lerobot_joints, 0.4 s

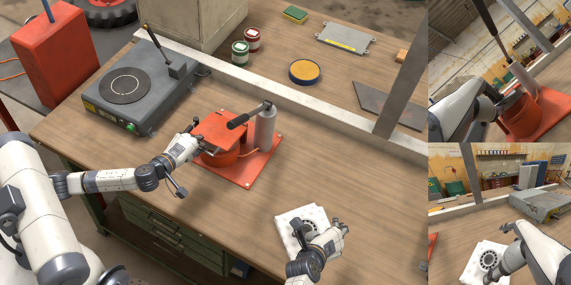R joints 41 86 -62 97 -139 19 -77, 515 -407 139, 51 43 -75, 72 -69 9, 96, tips 15 -13 123, 24 105 125, 6 106 126, -10 40 66, -22 39 60. L joints 40 21 -61 98 -25 -57 66, 578 4 142, 67 -5 -74, -73 15 -67, 0, tips 16 -41 124, 24 -53 126, 5 -49 122, -10 -43 56, -22 -42 51. Torso joints 657. Camera -48 -449 1188, 51 33 -80, 52 -85 -2
{"right_j1.pos": 41.2, "right_j2.pos": 86.3, "right_j3.pos": -61.8, "right_j4.pos": 96.8, "right_j5.pos": -139.4, "right_j6.pos": 19.0, "right_j7.pos": -77.2, "right_grip.pos": 100, "right_thumb_x.pos": 15.2, "right_thumb_y.pos": -12.6, "right_thumb_z.pos": 122.8, "right_index_x.pos": 24.0, "right_index_y.pos": 104.7, "right_index_z.pos": 124.7, "right_middle_x.pos": 6.4, "right_middle_y.pos": 106.4, "right_middle_z.pos": 125.5, "right_ring_x.pos": -10.2, "right_ring_y.pos": 39.9, "right_ring_z.pos": 66.0, "right_little_x.pos": -21.6, "right_little_y.pos": 38.7, "right_little_z.pos": 59.7, "left_j1.pos": 40.1, "left_j2.pos": 20.6, "left_j3.pos": -60.9, "left_j4.pos": 97.9, "left_j5.pos": -25.3, "left_j6.pos": -56.6, "left_j7.pos": 66.5, "left_grip.pos": 0, "left_thumb_x.pos": 15.8, "left_thumb_y.pos": -41.1, "left_thumb_z.pos": 123.6, "left_index_x.pos": 24.2, "left_index_y.pos": -52.6, "left_index_z.pos": 125.6, "left_middle_x.pos": 5.3, "left_middle_y.pos": -49.0, "left_middle_z.pos": 121.8, "left_ring_x.pos": -10.4, "left_ring_y.pos": -43.0, "left_ring_z.pos": 55.7, "left_little_x.pos": -21.9, "left_little_y.pos": -41.6, "left_little_z.pos": 50.9, "t1.pos": 656.8}

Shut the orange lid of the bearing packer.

{"right_j1.pos": 41.0, "right_j2.pos": 86.5, "right_j3.pos": -61.8, "right_j4.pos": 97.0, "right_j5.pos": -139.7, "right_j6.pos": 18.9, "right_j7.pos": -76.8, "right_grip.pos": 100, "right_thumb_x.pos": 15.1, "right_thumb_y.pos": -12.8, "right_thumb_z.pos": 123.3, "right_index_x.pos": 24.0, "right_index_y.pos": 105.6, "right_index_z.pos": 124.4, "right_middle_x.pos": 6.2, "right_middle_y.pos": 105.9, "right_middle_z.pos": 125.5, "right_ring_x.pos": -10.2, "right_ring_y.pos": 39.9, "right_ring_z.pos": 65.9, "right_little_x.pos": -21.3, "right_little_y.pos": 38.7, "right_little_z.pos": 59.7, "left_j1.pos": 36.6, "left_j2.pos": 19.6, "left_j3.pos": -61.7, "left_j4.pos": 95.7, "left_j5.pos": -29.8, "left_j6.pos": -55.6, "left_j7.pos": 69.1, "left_grip.pos": 0, "left_thumb_x.pos": 16.6, "left_thumb_y.pos": -55.4, "left_thumb_z.pos": 117.8, "left_index_x.pos": 21.8, "left_index_y.pos": -43.5, "left_index_z.pos": 122.2, "left_middle_x.pos": 5.3, "left_middle_y.pos": -47.6, "left_middle_z.pos": 121.1, "left_ring_x.pos": -10.6, "left_ring_y.pos": -43.3, "left_ring_z.pos": 55.5, "left_little_x.pos": -21.5, "left_little_y.pos": -41.6, "left_little_z.pos": 50.8, "t1.pos": 656.9}
